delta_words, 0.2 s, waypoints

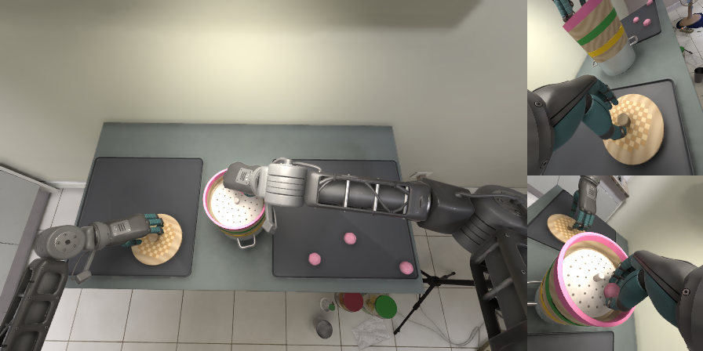R -49 619 208, 7 98 19, -93 0 36, 28, tips 15 24 125, 24 66 125, 7 68 125, -10 43 55. L -334 743 99, 0 100 0, -87 0 -49, 47, tips 15 -15 124, 21 -78 125, 3 -77 125, -12 -78 122. Base. Head 0 69. Camera 818, 0 93 36, 100 0 0

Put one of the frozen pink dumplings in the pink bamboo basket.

R down 1 tipright 1 close 15t501502499i499498500m500498500r500499501 L right 0 close 1t500500500m500501500r500499500
